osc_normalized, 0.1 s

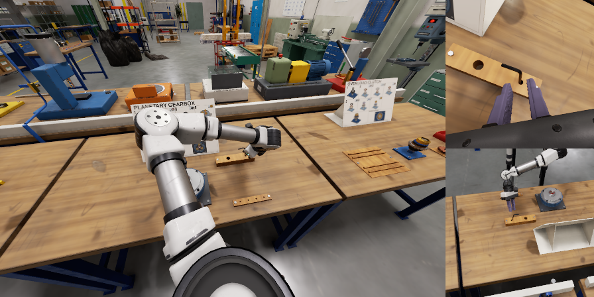R 798 -26 107, 56 28 -78, 74 -59 32, 23. Base. Camera 252 13 607, 72 12 -68, 16 -99 0

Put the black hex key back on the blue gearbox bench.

[-0.005, -0.002, -0.039, 0.125, -0.079, -0.138, 0.59, 0.000, 0.000, 0.000]
